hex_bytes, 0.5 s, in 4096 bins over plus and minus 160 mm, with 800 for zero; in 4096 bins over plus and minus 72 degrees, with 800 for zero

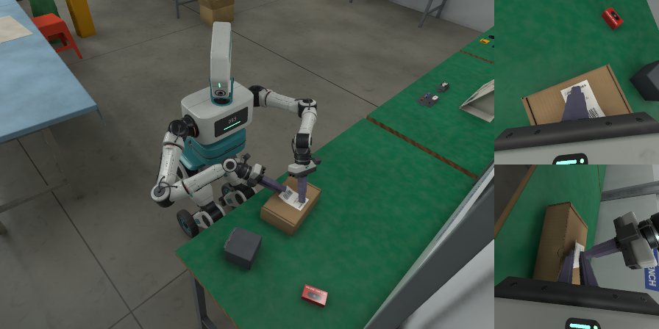R 200 1084 915, 90 41 -16, 36 -89 -26, 13. L 283 1091 868, 8 88 -47, -76 -25 -59, 0. Base. Camera 2004, 3 71 70, 100 -4 0

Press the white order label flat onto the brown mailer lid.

6748555A389582088CE57800800800800800800FF2800800800
